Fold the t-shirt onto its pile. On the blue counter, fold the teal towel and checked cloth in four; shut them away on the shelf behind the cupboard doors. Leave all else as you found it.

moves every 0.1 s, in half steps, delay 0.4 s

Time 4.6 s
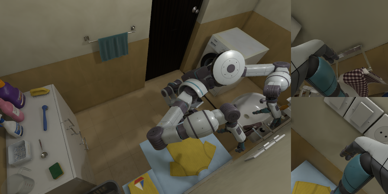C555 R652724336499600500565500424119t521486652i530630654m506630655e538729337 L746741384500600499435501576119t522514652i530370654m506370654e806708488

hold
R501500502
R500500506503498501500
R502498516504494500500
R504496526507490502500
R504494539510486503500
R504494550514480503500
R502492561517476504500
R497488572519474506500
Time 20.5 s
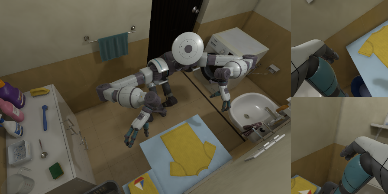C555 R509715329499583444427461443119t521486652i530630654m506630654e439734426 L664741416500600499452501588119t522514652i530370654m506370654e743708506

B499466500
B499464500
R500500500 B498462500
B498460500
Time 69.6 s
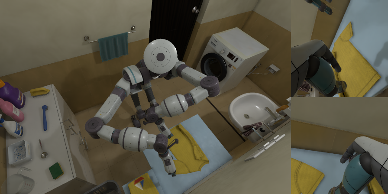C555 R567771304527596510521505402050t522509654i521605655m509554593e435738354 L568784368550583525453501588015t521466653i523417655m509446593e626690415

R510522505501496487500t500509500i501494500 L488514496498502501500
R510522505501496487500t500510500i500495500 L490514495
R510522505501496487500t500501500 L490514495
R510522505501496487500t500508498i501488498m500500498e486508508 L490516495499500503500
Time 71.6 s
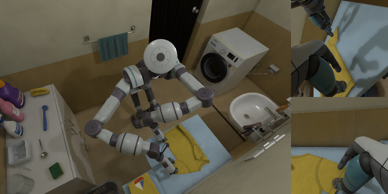C555 R580798310557580518534497406015t521533653i523582654m509555593e429756359 L559800365549585521456503590015t521466653i523417655m509445593e623711406

hold
R498500501
hold
hold
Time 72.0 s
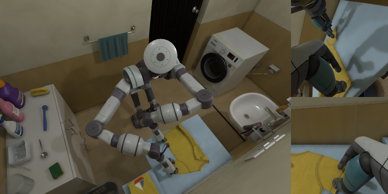C555 R582802310557580518534497406015t521533653i523582654m509555593e430757359 L559802365549585521456502590015t521466653i523417655m509445593e625715406

R499500498
hold
hold
R498500501
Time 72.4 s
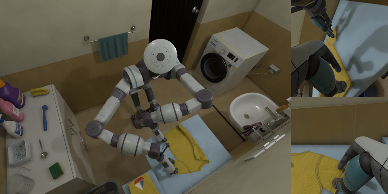C555 R582802310557580518534497406015t521533653i523582654m509555593e429757359 L559802365549585521456503590015t521466653i523417655m509445593e625715406

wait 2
R500508500 L500506500
R501512502502500499500 L502510499497500499500
R501514502 L504512499
R500512500 L504508499496502500500
R500510500 L502502499
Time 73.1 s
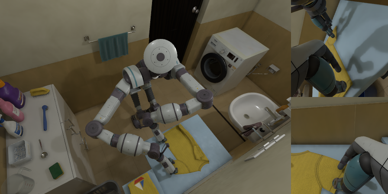C555 R581802310557580518534497406015t521533653i523582654m509555593e429757359 L559802365549585521456503590015t521466653i523417655m509445593e625715406

R500508500
L500500500
R500506500 L500504500
Rt499502500i500499500
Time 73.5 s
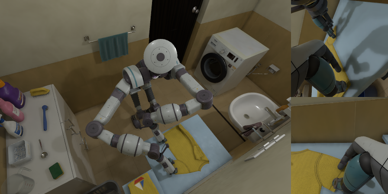C555 R581804311558580519534498406015t522533653i523582654m509555593e429759359 L560804365549585519457504590015t521466653i523417655m509445593e625716406

Rt499506499i500496499m500499497
Rt499509498i501493498m500499496 L499502498
Ri501494499
Rt499503500i500498500m500500496
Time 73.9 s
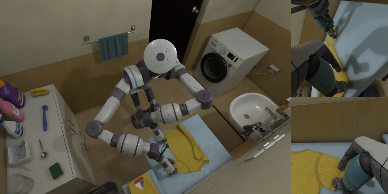C555 R581804311558580519534498406014t523534653i523582654m509555593e429759359 L560804365549585519457505590015t521466653i523417655m509445593e625716406

Rt499499501i500501501m500500496
Ri499502501m500500496
Rm500500497
Rt498498501m500500499
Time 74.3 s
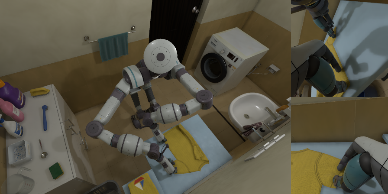C555 R581805311558580519534498406004t523541652i524576653m509554589e429759359 L560804365549585519457505590015t521466653i523417655m509445593e625716406

Rt499503499i501495499m500500501 Lt500498500i500502500
R500504500t499512497i502487496 Lt500496500i500504500
R500506500t501521493i504478493m500501499
Rt501520493i504480493m500500497 Lt500497500i501504500
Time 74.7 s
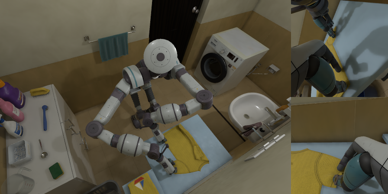C555 R581805311558580519534498406004t523542652i524577654m509554584e429759359 L560804365549585519457505590015t521466653i523417655m509445593e625716406

Rt501513495i502488495m500500496 Lt500497500i501504500
R502504499t501514495i502487495m500500496 Lt500497500i501504500
Rt501516494i502485494 Lt500497500i500504500
R500506500500498500500m500501498 Lt500497500i500504500
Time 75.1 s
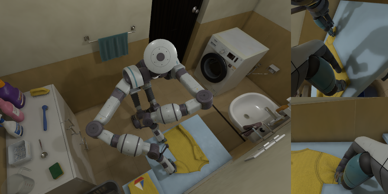C555 R581805311558580519534498406000t523551650i526566651m509555585e429759359 L560804365549585519457505590009t522463653i523420655m509445593e625716406

Rt501517494i502484493m500501498 Lt500497500i500504500
R500506500500500500500i502483493 Lt499497500i500504500
Lt499497500i500504500
Rt501517493i502482492 Lt500497500i501504500
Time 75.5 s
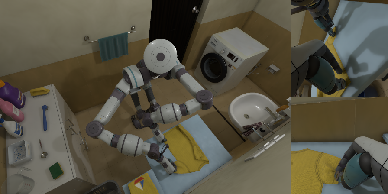C555 R581805311558580519534498406000t523552650i527566652m509555580e429759359 L560804365549585519457505590004t522460653i524425655m509445593e625716406

Rt501518493 Lt500496500i500505500
Ri499482492 Lt500496500i500505500
L502502499t500496500i500504500
Lt500496500
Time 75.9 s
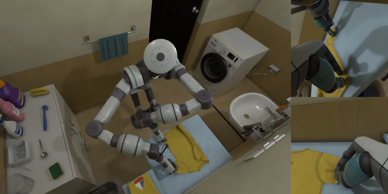C555 R581805311558579519534497406000t524552651i529566653m509556579e429759359 L560804365549585519457505590000t521456653i524430655m509445593e625716406

Ri503480491 Lt500496500
L499502498t500497499i501505499
L499504498t501489496i502514495m500500497
R499506498 Lt502480492i504523491m500501496
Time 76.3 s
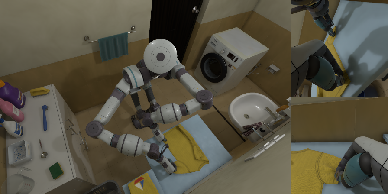C555 R581805311558579519534497406000t523552651i525566653m509556579e429759359 L560804365549585519457505590000t521452653i525434655m509445593e625716406

Lt503471489i505528487
Lm500500496
L500502500m500500496
L500504500m500500496
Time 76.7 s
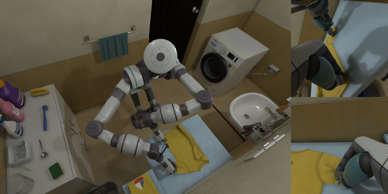C555 R581805311558579519534497406000t523552651i525566653m509556579e429759359 L560805365549585519457505590000t521452653i525438654m509445592e625717406

Rt501519492 Lm500500496
Lm500500496
Lt504474489i504525488m500500496
Lt504475490i504524489m500500496
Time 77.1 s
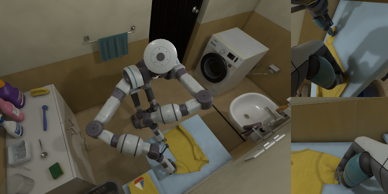C555 R581805311558579519534497406000t523552651i525566653m509556579e429759359 L560805365549585519457505590000t520450653i526438654m509446586e625717406

Lm500499497
Lt504475490i505526488
Lt504474490m500498499
Lt504477491i505523490m500499500
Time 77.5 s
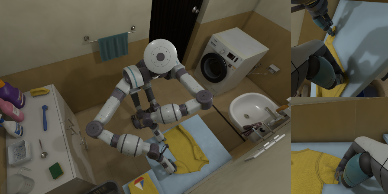C555 R581805311558579519534497406000t523552651i525566653m509556579e429759359 L560805365549585519457505590000t520450653i526438655m509446582e625717405

Lt502491496i501508497m500501505
Lt502509499i499489500m500501510
Lt502514500i498482501m500499509
Lt501515501i498480501m500500508
Lt500511501i498481499m500500506
Lt500507500i499493499
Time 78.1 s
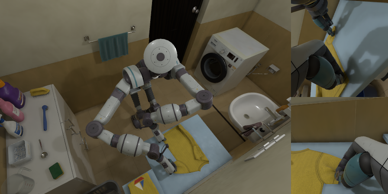C555 R581805311558579519534497406000t523552651i525566653m509556579e429759359 L560805365549585519457505590000t520451653i525436655m509445582e625717405

Lt500505500i499500499
hold
Lt501494500i500502500m500500499
Lt502485497i501507498m500501496
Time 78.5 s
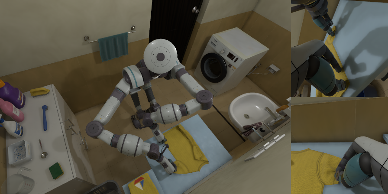C555 R581805311558579519534497406000t523552651i525566653m509556579e429759359 L560805365549585519457505590014t521464653i523415655m509445592e625717405

Lt502478495i502514496
Lt502484496i502512497m500500496
Lt500494499i500504499m500500496
Lt499503502i499497502m500500496
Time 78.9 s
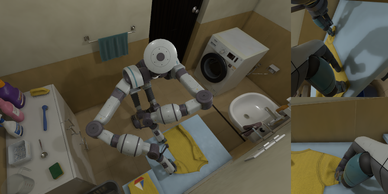C555 R581805311558579519534497406000t523552651i525566653m509556579e429759359 L560805365549585519457505590013t521465653i523417654m509445593e625717405

Lt499505502i499495502m500500496
Lt499505502i499495502m500500496
Lm500500496
Lt500503502i500497501m500499498
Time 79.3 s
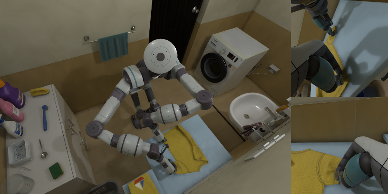C555 R581805311558579519534497406000t523552651i525566653m509556579e429759359 L560805365549585519457505590000t523448649i525428651m509446587e625717405

Lt500503502i500497501m500500501
L499504498m500500504
Lm500501505
Lm500500505
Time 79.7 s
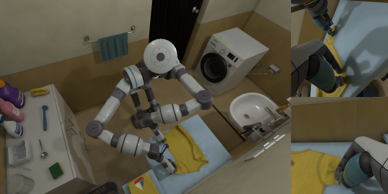C555 R581805311558579519534497406000t523552651i525566653m509556579e429759359 L560805365549585519457505590000t522453651i524423654m509446582e625717405

L502504499
Lm500500503
hold
L500506500m500500502
hold
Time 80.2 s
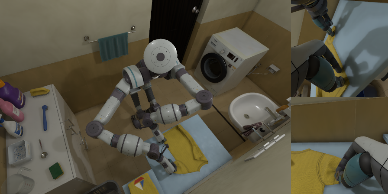C555 R581805311558579519534497406000t523552651i525566653m509556579e429759359 L560805365549585519457505590001t521455653i524420655m509446587e624717405

hold
L502504499
Lm499500501
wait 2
L502500499502500499500t501502500
L503498501504498500500t501506500i499498500m500500501
L501498502504498500500t501511500i499497500
L500496500504498500500t500512500i499496500m500500501
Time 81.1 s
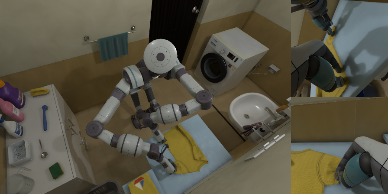C555 R581805311558579519534497406000t523552651i525566653m509556579e429759359 L560805365549585519457505590001t520455653i524420655m508446591e624717405

hold
L500498500
hold
hold
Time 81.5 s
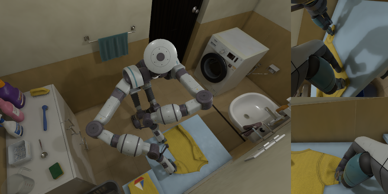C555 R581805311558579519534497406000t523552651i525566653m509556579e429759359 L560805365549585521456503590009t521462653i523418655m508446592e625717405

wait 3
L499502498
L499504498
hold
L502504499
L500504500
